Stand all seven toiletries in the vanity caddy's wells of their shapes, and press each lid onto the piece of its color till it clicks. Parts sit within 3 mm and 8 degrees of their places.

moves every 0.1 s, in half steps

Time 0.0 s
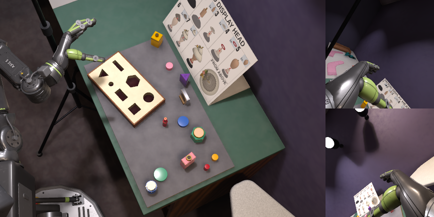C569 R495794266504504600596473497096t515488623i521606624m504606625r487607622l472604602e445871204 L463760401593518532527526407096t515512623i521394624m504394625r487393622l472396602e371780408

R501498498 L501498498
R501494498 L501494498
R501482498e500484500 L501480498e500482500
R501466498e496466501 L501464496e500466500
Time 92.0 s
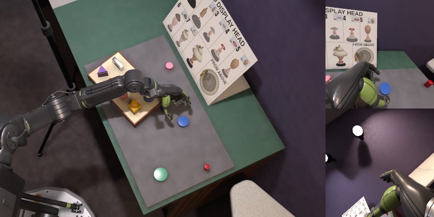C569 R478770238530504595592473472096t515488623i521606624m504606625r487607622l472604602e414847191 L532851384540575448420501440046t515495624i515412625m507456574r490460566l479460559e422839378

L505544495504488501500
L499526496
L498514499
hold
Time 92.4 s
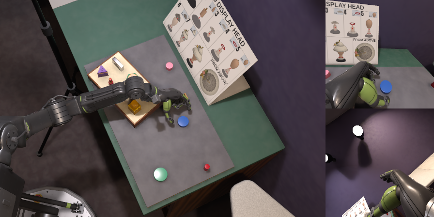C569 R478770238530504595592473472096t515488623i521606624m504606625r487607622l472604602e414847191 L533857384541576450422501437046t515495624i515412625m507456574r490460566l479461560e421842375

L499500498
hold
hold
hold
L500504494t500496500i500507501
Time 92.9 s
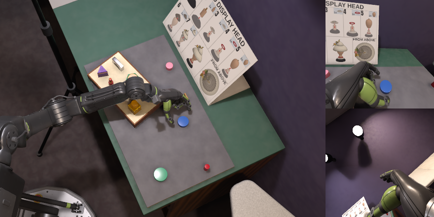C569 R478770238530504595592473472096t515488623i521606624m504606625r487607622l472604602e414847191 L533857383541576450422501437046t515495624i515412625m507456574r490460566l479461560e421842375

L505514489
L508520486t500496500i500506500
L508520486t500496500i500504500
L506516487i500505500
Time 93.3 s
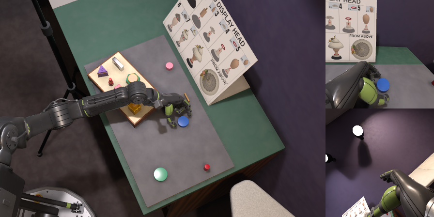C569 R478770238530504595592473472096t515488623i521606624m504606625r487607622l472604602e414847191 L535862380541576450422501438037t515490624i515420626m507456574r490460566l479461560e422843373

L503512490t500496500i500505500
L502506494t500496500i500505500
L499502498t500496500i500506500
Lt500496500i500505500
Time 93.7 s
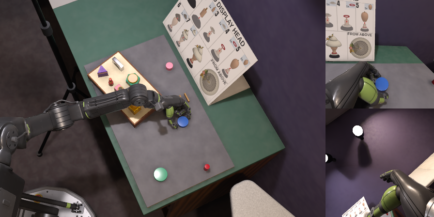C569 R478770238530504595592473472096t515488623i521606624m504606625r487607622l472604602e414847191 L536864380541576450422501437030t515486625i515426626m507456574r490460566l479461560e423844371

L498498499t500496500i500506500
Lt500495500i500506500
Lt500495500i500506500
Li501505499r500500499
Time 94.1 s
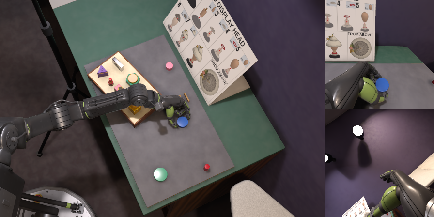C569 R478770238530504595592473472096t515488623i521606624m504606625r487607622l472604602e414847191 L536864380541576450422501437026t515484625i515429626m507456574r490460566l479461560e423844372

Lt500489498i501511497m500500497r500500498l501499498
Lt501485497i502516495r500500497
Lt500490499i501509498m500500497r500500497l501500497
L498496499t500492499i501506499m500500497r500500497l500500497
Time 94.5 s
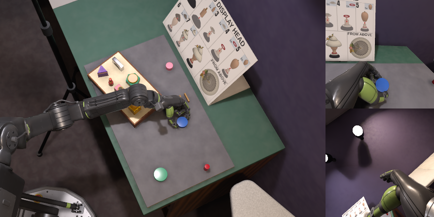C569 R478770238530504595592473472096t515488623i521606624m504606625r487607622l472604602e414847191 L536864380541576450422501437025t516483625i515431625m507456571r490460563l479461557e423844372

L498480499m500500497r500500497
L493462502m500500497r500500497l500500498
L480440511i500507498m500500497r500500497l501499498
L464428523
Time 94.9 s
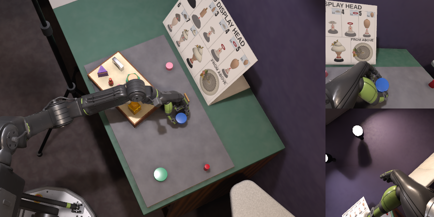C569 R478770238530504595592473472096t515488623i521606624m504606625r487607622l472604602e414847191 L534857381541576450422501437025t515483624i515430626m507456568r490460560l479460555e422842374

L447430533m500500497r500499498l500499498
L434442542t500490499i501509498m500500497r500499498l500500498
L427454546t501489498i502511498l500499498
L424464549t501487498i502513497m500499498r500499498
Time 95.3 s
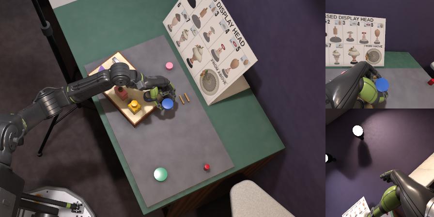C569 R478770238530504595592473472096t515488623i521606624m504606625r487607622l472604602e414847191 L518843391542576450422501437025t515483624i515430625m507456564r490459558l479459552e413840382

L422478547t501485498i502514497l500499499
L427488544498500501500t501484497i502516496r499499499
L442504536t501483497i502517496r499499499
L458516525500500500500t501486498i502514497r499498499
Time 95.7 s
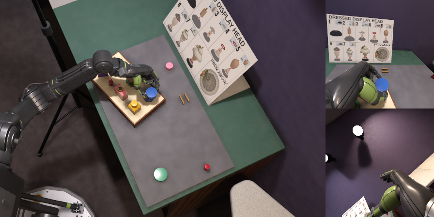C569 R478770238530504595592473472096t515488623i521606624m504606625r487607622l472604602e414847191 L505843400541576449422501437025t515483624i515431625m507455563r490458556l478458551e401839385

L476520512t501488498i502512497
L491516502t500493499i501507498
L499508498
L499504498
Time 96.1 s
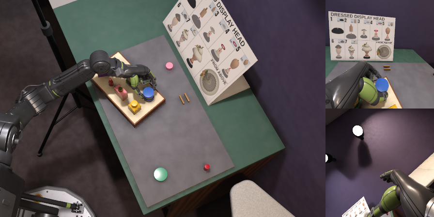C569 R478770238530504595592473472096t515488623i521606624m504606625r487607622l472604602e414847191 L503846401541576449422501438026t515483624i515430625m507455563r490457556l478458551e398841383

hold
hold
hold
L501502498
L501506498498500499500
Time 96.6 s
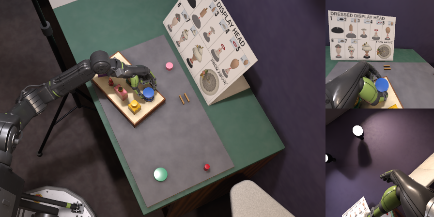C569 R478770238530504595592473472096t515488623i521606624m504606625r487607622l472604602e414847191 L503847401541576449422501437026t515483624i515430625m507455563r490457556l478458551e398841383

L501508498
L499508498
L499510498
L496510499
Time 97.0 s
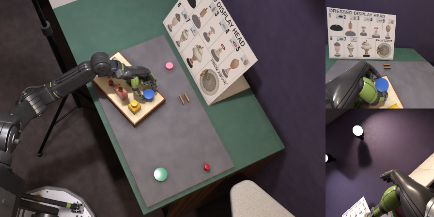C569 R478770238530504595592473472096t515488623i521606624m504606625r487607622l472604602e414847191 L503850401541575449422500438026t515483624i515430625m507455563r490457556l478458551e398842382

L496504499
L499500498
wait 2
L498496499t500494499i501506499r500500501
Lt500498500i500502500r500500501
L499494498t500501500i500499500r500500499
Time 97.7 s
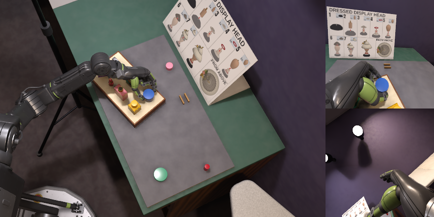C569 R478770238530504595592473472096t515488623i521606624m504606625r487607622l472604602e414847191 L503850401541575449422500437027t515484624i515430625m507455563r490457557l478458551e398842382

L499490498t500503500i500497500r500500499
L499474496500502500500t500505500i500495500
L501456488500504500500t500516500i500481500m500501505r500501502l500500503
L506442462499508498500t500514500i500481500m500502507r500502506l500501503
